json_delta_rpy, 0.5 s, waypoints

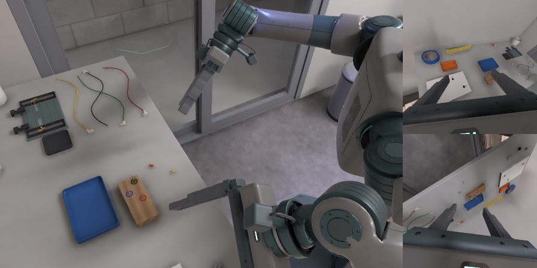R 544 113 191, 37 62 -69, -28 78 56, 81. L 408 503 264, 74 9 -66, 41 -85 34, 128. Camera 323 690 762, 19 -64 -74, -96 -29 0

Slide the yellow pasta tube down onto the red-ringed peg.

{"right": {"position": {"x": 2.6, "y": 67.9, "z": -64.6}, "rotation": {"roll": -28.6, "pitch": -19.7, "yaw": 27.7}, "grip": 0.55}, "left": {"position": {"x": 0.0, "y": -0.1, "z": 0.0}, "rotation": {"roll": 0.0, "pitch": -0.1, "yaw": 0.0}}}
